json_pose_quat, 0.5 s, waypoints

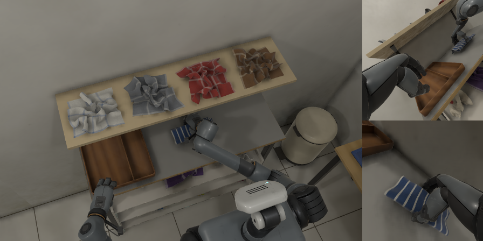R 601 -42 44, 2 0 -100, 100 4 2, 68, tips 17 3 124, 27 87 125, 6 87 125, -16 85 121. L 412 362 143, 46 -22 -86, -79 35 -51, 26, tips 17 -25 123, 25 -67 124, 6 -68 124, -14 -68 121. Base. Camera -73 291 1501, 44 -19 -88, -34 -94 3
{"right": {"position": [0.601, -0.042, 0.044], "rotation": [0.005, 0.694, 0.720, 0.008], "gripper": 0.068, "thumb": [0.017, 0.003, 0.124], "index": [0.027, 0.087, 0.125], "middle": [0.006, 0.087, 0.125], "ring": [-0.016, 0.085, 0.121]}, "left": {"position": [0.412, 0.362, 0.143], "rotation": [0.137, -0.523, 0.811, -0.223], "gripper": 0.026, "thumb": [0.017, -0.025, 0.123], "index": [0.025, -0.067, 0.124], "middle": [0.006, -0.068, 0.124], "ring": [-0.014, -0.068, 0.121]}, "base": [0.000, 0.000, 0.000]}

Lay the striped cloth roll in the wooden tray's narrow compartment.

{"right": {"position": [0.590, -0.037, 0.050], "rotation": [0.006, 0.647, 0.762, 0.008], "gripper": 0.053, "thumb": [0.017, 0.011, 0.124], "index": [0.027, 0.085, 0.125], "middle": [0.006, 0.085, 0.125], "ring": [-0.016, 0.082, 0.121]}, "left": {"position": [0.411, 0.362, 0.143], "rotation": [0.137, -0.523, 0.811, -0.222], "middle": [0.006, -0.067, 0.124]}, "base": [0.000, 0.000, 0.001]}
